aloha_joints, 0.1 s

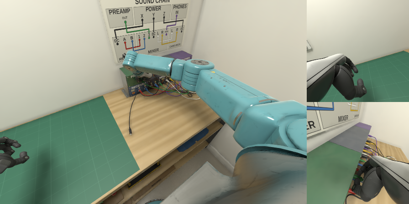R joints 88 27 -83 60 46 -90 139, 686 -308 96, 42 12 -90, -10 -98 -18, 0, tips 17 37 106, 18 57 108, 6 46 63. L joints 31 54 -31 130 17 -69 78, 524 242 120, 38 -28 -88, -90 -32 -29, 12, tips 17 -28 107, 17 -66 108, 6 -44 74. Torso joints 273. Base. Head -33 45. Camera 149 -44 510, 59 -39 -71, -55 -84 0
[0.536, 0.939, -0.542, 2.274, 0.293, -1.203, 1.358, 0.12, 0.017, -0.028, 0.107, 0.017, -0.066, 0.108, 0.006, -0.044, 0.074, 1.538, 0.470, -1.443, 1.043, 0.807, -1.565, 2.427, 0.00, 0.017, 0.037, 0.106, 0.018, 0.057, 0.108, 0.006, 0.046, 0.063, 0.273, 0.000, 0.000, 0.000, -0.577, 0.785]

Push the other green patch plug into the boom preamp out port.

[0.537, 0.939, -0.542, 2.271, 0.294, -1.201, 1.357, 0.12, 0.017, -0.028, 0.107, 0.017, -0.066, 0.108, 0.006, -0.044, 0.074, 1.540, 0.465, -1.441, 1.035, 0.806, -1.562, 2.421, 0.01, 0.023, 0.063, 0.086, 0.026, 0.031, 0.086, 0.006, 0.046, 0.063, 0.273, 0.000, 0.000, 0.000, -0.579, 0.785]
